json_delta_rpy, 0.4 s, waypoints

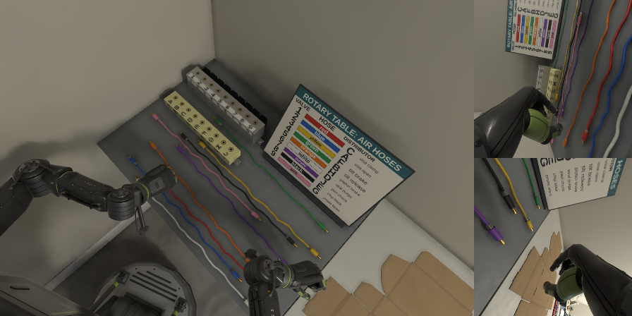R 368 -585 108, -37 -61 -70, 87 -50 -2, 13, tips 15 27 124, 15 66 125, 6 44 74, -10 40 66, -21 39 60. L 502 -36 118, 42 41 -81, -72 70 -2, 12, tips 15 -27 124, 15 -66 125, 6 -44 74, -10 -40 66, -21 -39 59. Base. Camera 270 -381 1034, 39 15 -91, 39 -92 1

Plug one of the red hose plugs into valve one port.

{"right": {"position": {"x": -0.1, "y": -0.9, "z": -0.6}, "rotation": {"roll": 0.1, "pitch": -0.1, "yaw": 0.0}, "thumb": {"thumb_x": 0.1, "thumb_y": -0.2, "thumb_z": 0.0}, "index": {"index_x": -0.5, "index_y": 0.2, "index_z": 0.0}, "middle": {"middle_x": -0.2, "middle_y": -0.1, "middle_z": -0.4}, "ring": {"ring_x": -0.1, "ring_y": 0.1, "ring_z": -0.5}, "little": {"little_x": 0.7, "little_y": 0.1, "little_z": -0.4}}, "left": {"position": {"x": -0.2, "y": -1.0, "z": 0.1}, "rotation": {"roll": 0.2, "pitch": 0.0, "yaw": 0.0}, "thumb": {"thumb_x": 0.1, "thumb_y": 0.3, "thumb_z": 0.0}, "index": {"index_x": -0.3, "index_y": -0.4, "index_z": 0.0}, "middle": {"middle_x": -0.1, "middle_y": 0.1, "middle_z": -0.3}, "ring": {"ring_x": -0.1, "ring_y": 0.0, "ring_z": 0.1}, "little": {"little_x": 0.3, "little_y": 0.0, "little_z": -0.1}}, "base": {"forward": -10.5, "left": 18.0, "turn_left": 6.9}}
